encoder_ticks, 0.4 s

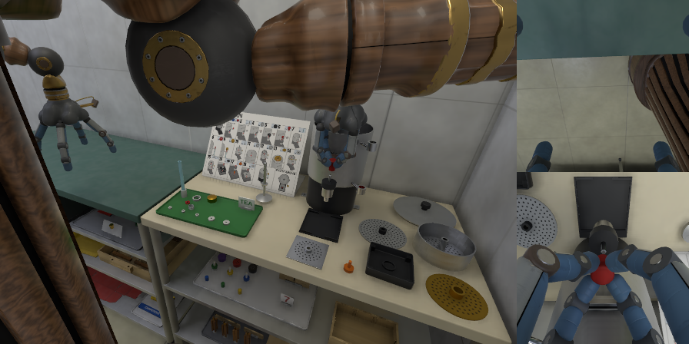R joints 73 96 -94 127 88 -80 10, 556 -346 241, 9 0 -100, 71 70 7, 18, tips 0 -19 178, 18 0 178, 0 19 178, -19 0 178. L joints 102 107 -108 142 -94 65 -9, 355 474 189, 1 0 -100, 68 -74 0, 195, tips 0 110 179, 110 0 179, 0 -110 179, -110 0 179. Torso joints 367. Base. Camera -147 -403 548, 82 34 -46, 39 -92 2
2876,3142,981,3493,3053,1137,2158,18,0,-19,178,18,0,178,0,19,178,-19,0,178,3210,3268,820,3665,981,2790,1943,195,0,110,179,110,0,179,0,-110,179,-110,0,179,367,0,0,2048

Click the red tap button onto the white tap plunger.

2875,3136,972,3494,3042,1139,2161,3,0,4,164,-15,0,155,-1,-13,156,13,-1,156,3210,3268,820,3665,981,2790,1943,195,0,110,179,110,0,179,0,-110,179,-110,0,179,367,0,0,2048
